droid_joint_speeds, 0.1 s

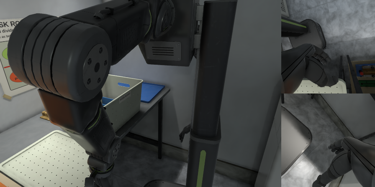R joints -42 5 6 51 -25 18 27, -40 -269 573, -21 0 -98, 98 0 -21, 81, tips 13 -10 103, 18 89 104, 3 90 105, -11 90 102, -24 88 86. L joints 14 89 -92 121 0 -33 -66, 191 410 818, 70 26 -67, 59 32 74, 40, tips 12 -13 104, 18 -66 106, 3 -66 105, -11 -66 102, -23 -67 91. Torso joints 840. Base. Camera -92 710 1317, 31 -86 -41, -94 -33 -3

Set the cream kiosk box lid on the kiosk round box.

[0.00, 0.00, 0.00, 0.00, 0.00, 0.00, 0.00, 0.00, 0.000, 0.000, 0.000, 0.000, 0.000, 0.000, 0.000, 0.000, 0.000, 0.000, 0.000, 0.000, 0.000, 0.000, 0.000, -0.22, -0.39, -0.04, -0.23, -1.21, -0.39, 0.48, 0.51, 0.000, 0.000, 0.000, 0.000, 0.000, 0.000, 0.000, 0.000, 0.000, 0.000, 0.000, 0.000, 0.000, 0.000, 0.000, 0.000, 0.000, 0.000, 0.00]
